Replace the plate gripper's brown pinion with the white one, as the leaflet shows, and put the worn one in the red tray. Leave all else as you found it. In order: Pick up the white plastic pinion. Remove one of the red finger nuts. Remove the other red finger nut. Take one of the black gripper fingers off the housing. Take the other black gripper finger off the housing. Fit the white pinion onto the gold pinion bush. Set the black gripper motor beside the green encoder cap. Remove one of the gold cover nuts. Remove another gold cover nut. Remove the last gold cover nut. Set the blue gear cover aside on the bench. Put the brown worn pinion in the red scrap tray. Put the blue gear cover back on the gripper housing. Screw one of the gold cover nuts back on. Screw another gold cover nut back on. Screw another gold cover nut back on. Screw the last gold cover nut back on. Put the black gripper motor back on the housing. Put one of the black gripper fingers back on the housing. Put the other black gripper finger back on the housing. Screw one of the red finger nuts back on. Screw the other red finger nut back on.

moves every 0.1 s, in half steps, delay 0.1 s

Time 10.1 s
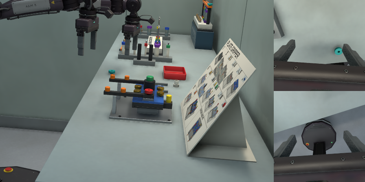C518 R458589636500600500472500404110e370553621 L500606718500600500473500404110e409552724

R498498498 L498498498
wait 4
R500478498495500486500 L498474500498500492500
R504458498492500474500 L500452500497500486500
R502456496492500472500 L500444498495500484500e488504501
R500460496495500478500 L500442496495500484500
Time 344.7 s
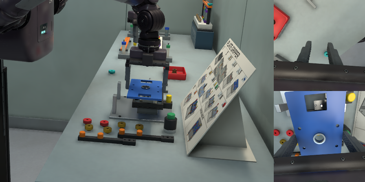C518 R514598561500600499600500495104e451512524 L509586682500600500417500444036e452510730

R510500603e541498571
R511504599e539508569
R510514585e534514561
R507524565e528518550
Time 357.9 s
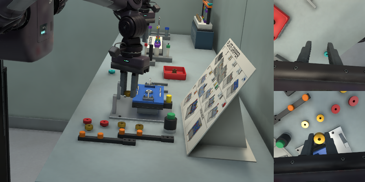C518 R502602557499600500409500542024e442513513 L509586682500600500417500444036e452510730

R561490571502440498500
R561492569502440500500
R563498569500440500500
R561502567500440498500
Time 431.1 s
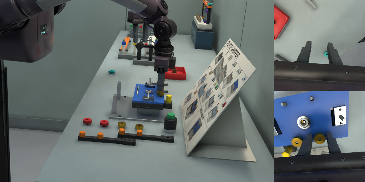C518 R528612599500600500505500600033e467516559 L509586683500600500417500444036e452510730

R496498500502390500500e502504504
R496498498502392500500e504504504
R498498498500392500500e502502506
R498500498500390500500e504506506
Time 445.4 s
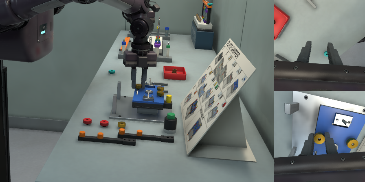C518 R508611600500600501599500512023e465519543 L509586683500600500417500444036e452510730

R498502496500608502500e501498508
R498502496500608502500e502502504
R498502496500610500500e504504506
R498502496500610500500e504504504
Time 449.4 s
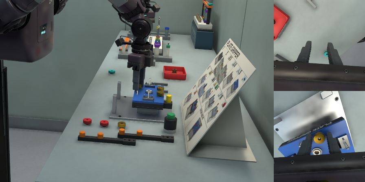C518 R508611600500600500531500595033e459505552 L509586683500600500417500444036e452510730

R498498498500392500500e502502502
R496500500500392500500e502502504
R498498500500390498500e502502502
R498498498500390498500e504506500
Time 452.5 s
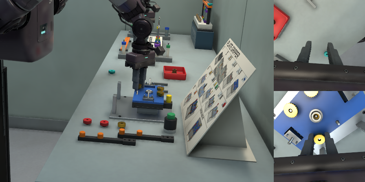C518 R509611600500600500436500424024e458503554 L509586682500600500417500444036e452510730

R498498500500590500500
R498498502502608500500
R498498502502610498500
R500500502500610498500
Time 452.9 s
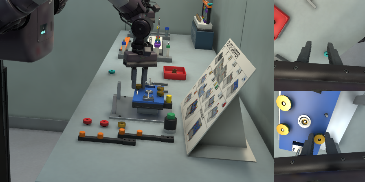C518 R508611600500600500402500480024e460507550 L509586682500600500417500444036e452510730

R500500502500612500500
R500500502502610498500
R500500502502610498500
R502500500502610500500
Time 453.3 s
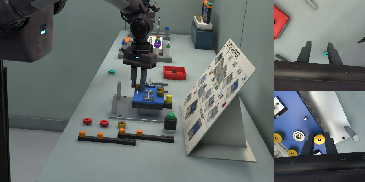C518 R508611600500600500419500559024e463513546 L509586682500600500417500444036e452510730

R502500500500610498500
R502500500500612498500e506518496
R502500500502612498500e502504500
R502500500500610498500e500498504
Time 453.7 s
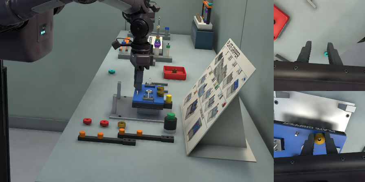C518 R508611600500600500490500599024e465519544 L509586683500600500417500444036e452510730

R502500498500610498500e502504502
R502500498500610498500e502502502
R502500498500610500500e504504504
R502500496500610498500e502502502
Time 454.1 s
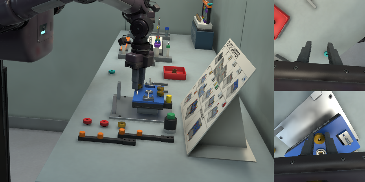C518 R508611600500600500567500575024e465518544 L509586683500600500417500444036e452510730

R500500496500612498500e500500500
R500500496500612500500e500498504
R500500496500610500500
R498500496500610500500e502502502
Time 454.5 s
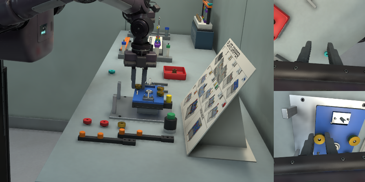C518 R508611600500600500600500500024e465518544 L509586683500600500417500444036e452510730

R498500496500610500500
R498500496500610500500e502500504
R496500496500610500500e500494506
R496500496500610500500e502498506
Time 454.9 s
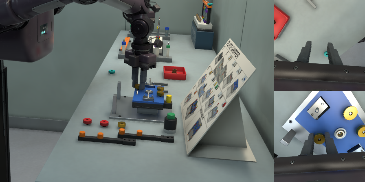C518 R509611600500600501567500426024e465519543 L509586683500600500417500444036e452510730

R496500496500598500500
R496500498500556500500
R496500498500518500500
hold
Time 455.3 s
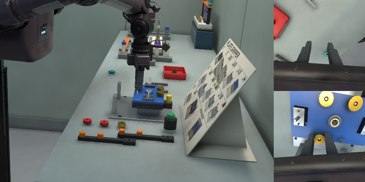C518 R509611600501600500517500401024e465520543 L509586683500600500417500444036e452510730

hold
R494500498500500500515
R494500498500500500509
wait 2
R498498498
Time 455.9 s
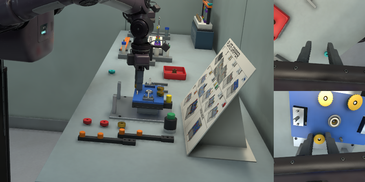C518 R508611600500600500516500401035e465520542 L509586683500600500417500444036e452510730

hold
hold
hold
R498498500500490500500
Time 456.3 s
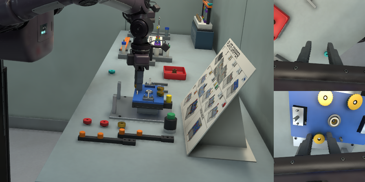C518 R508611600500600500516500401033e465520542 L509586683500600500417500444036e452510730

R496498500500450500500e497486512
R496498498500410500500
R498498498500394500500
R498498498500390500500e495472520
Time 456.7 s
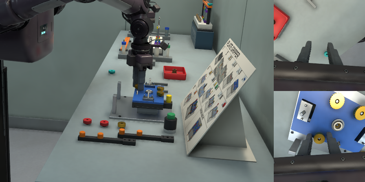C518 R508611600500600500550500414033e464517544 L509586683500600500417500444036e452510730

R498500498500390500500
R498498500500392498500
R496498500500392498500e490474521
R496498498500392500500
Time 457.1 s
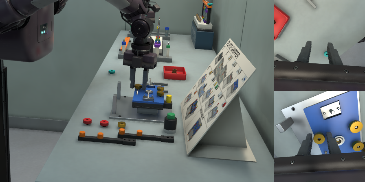C518 R508611600500600500598500480033e462512547 L509586683500600500417500444036e452510730

R498498498500392500500
R498498498500390500500
R498498498500390500500e495488516
R498500498500392500500e500498506
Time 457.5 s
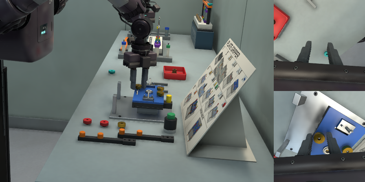C518 R508611600500600500581500559033e460506551 L509586683500600500417500444036e452510730

R498500498500392498500e502502502
R498500498500392498500e502502502
R496498498500392500500e504504500
R496498500500392500500e504502504
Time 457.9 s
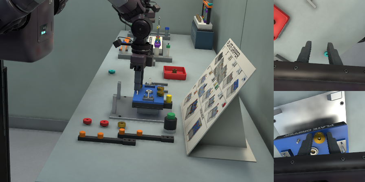C518 R509611600501600500511500599033e459505552 L509586683500600500417500444036e452510730

R498498498500392500500e502500506
R496500498500390500500e502504502
R498498500500390500500e504508500
R498498498500392500500
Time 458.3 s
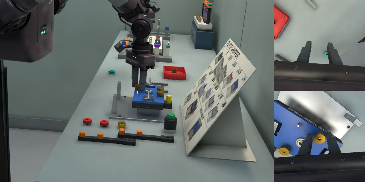C518 R508611600500600500433500575033e459505552 L509586683500600500417500444036e452510730

R498498498500392500500e502500504
R496498500500390500500e506508498
R498500500500392500500e504506500
R498500498500392500500e502502504
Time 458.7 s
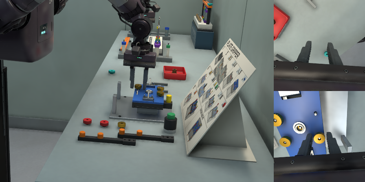C518 R508611600500600500400500500033e459505552 L509586683500600500417500444036e452510730

R498498498500390500500
R496498498500402500500
R496498498500442500500
hold
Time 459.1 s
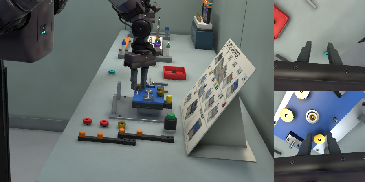C518 R508611600500600500430500429033e458503554 L509586683500600500417500444036e452510730

R500498498500498500500
hold
hold
R496500498500500500467
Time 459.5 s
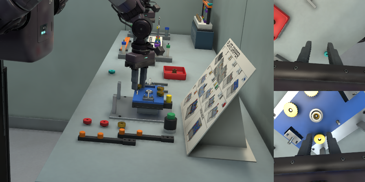C518 R509611600500600500436500423033e458502555 L509586683500600500417500444036e452510730

hold
hold
hold
R498498500
hold
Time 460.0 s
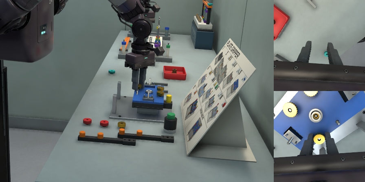C518 R508611600500600500436500423024e458502555 L509586683500600500417500444036e452510730

R498498500500512498500
R498498500500552498500
R498498500502590500500
R498498500502606500500
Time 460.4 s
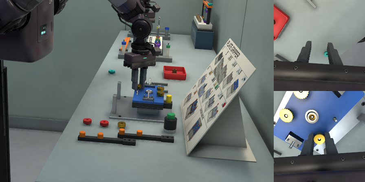C518 R508611600500600500418500443024e459503554 L509586683500600500417500444036e452510730

R498498500502608500500
R498498500502608498500
R498498500500610498500
R498498500500610500500
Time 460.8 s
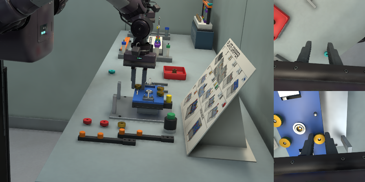C518 R508611600500600500402500522024e461510548 L509586683500600500417500444036e452510730

R498498500500610500500e511526489
R498498500500608500500
R498498500500608500500
R500498500500610498500
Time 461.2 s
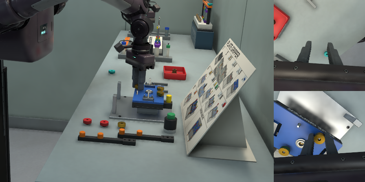C518 R508611600500600500451500587024e464515545 L509586683500600500417500444036e452510730

R500498498500610498500e504512498
R500498498500608500500e502502502
R500498498500608500500e502500504
R500498498500610498500e502504502
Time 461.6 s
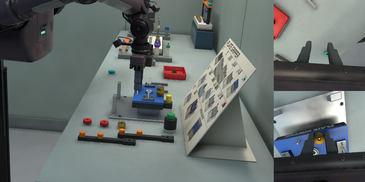C518 R508611600500600500532500595024e465519543 L509586683500600500417500444036e452510730

R500498498500610498500e502502502
R498498498500608500500e502502502
R498498498500608500500e500496506
R498498498500610500500e502502502
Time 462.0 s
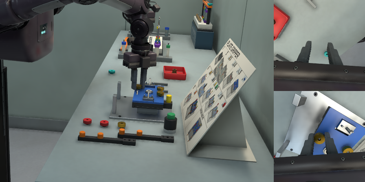C518 R508611600500600500592500540024e465519543 L509586683500600500417500444036e452510730

R498500498500610500500e502500504
R498500498500608500500
R498500498500608500500e502502504
R498500498500610500500e500494506
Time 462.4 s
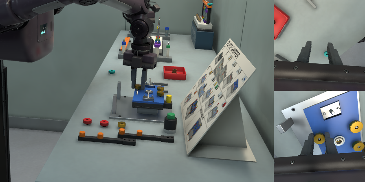C518 R508611600500600500591500459024e465520543 L509586683500600500417500444036e452510730

R498500498500610500500e500498504
R498500498500608500500
R496500498500596500500e506518496
R496500498500558500500
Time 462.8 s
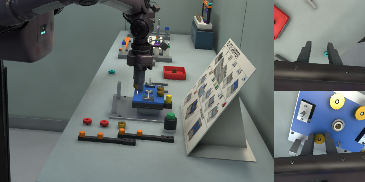C518 R508611600500600500532500405024e465520543 L509586683500600500417500444036e452510730

hold
hold
R496500498500500500515
R496500498500500500509
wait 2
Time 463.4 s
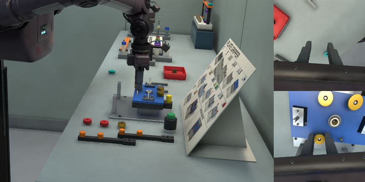C518 R509611600500600500516500401024e465521542 L509586683500600500417500444036e452510730

hold
hold
hold
R498498500500470500500
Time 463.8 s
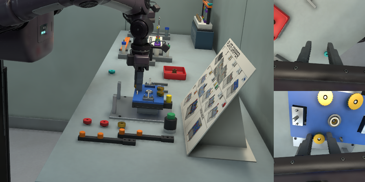C518 R508611600500600500516500401033e465521542 L509586683500600500417500444036e452510730

R498498500500426500500
R498498498500400500500e495478512
R498498498500392500500
R498498498500390498500e493472516
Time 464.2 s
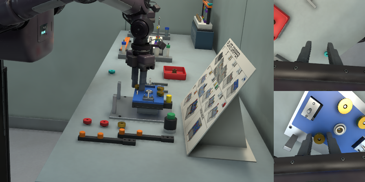C518 R509611600500600500567500426033e465518544 L509586683500600500417500444036e452510730

R496498498500392500500
R496498498500392500500
R498498500500390500500e491474519
R498498500500390500500
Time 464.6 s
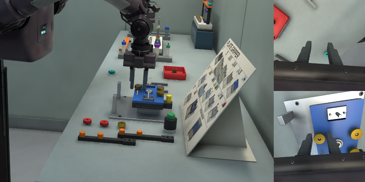C518 R508611600500600500600500500033e463513546 L509586683500600500417500444036e452510730

R498498498500392498500
R498498498500392498500e490474521
R498498498500392500500e495484518
R498500498500392500500
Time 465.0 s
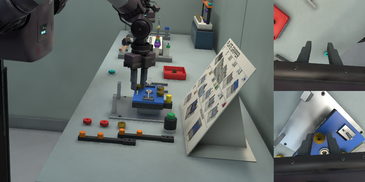C518 R508611600500600500567500574033e460506551 L509586683500600500417500444036e452510730

R498500498500392500500e500500506
R496498498500392500500e504508498
R496498500500390500500e504508496
R498498498500390500500
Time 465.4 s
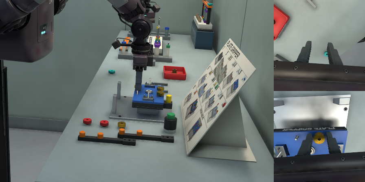C518 R508611600500600500490500600033e460505552 L509586683500600500417500444036e452510730

R498500498500392500500e502500504
R498498498500392500500e504506498
R498498500500392500500e502502502
R496500498500392500500e502502504
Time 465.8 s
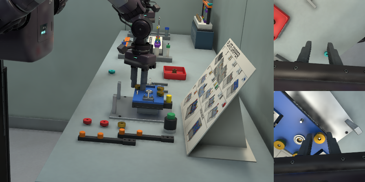C518 R509611600500600500420500559033e460505552 L509586683500600500417500444036e452510730

R496500498500390500500e502504500
R498498498500390500500e502502502
R498498498500392500500e504502502
R498500500500392500500
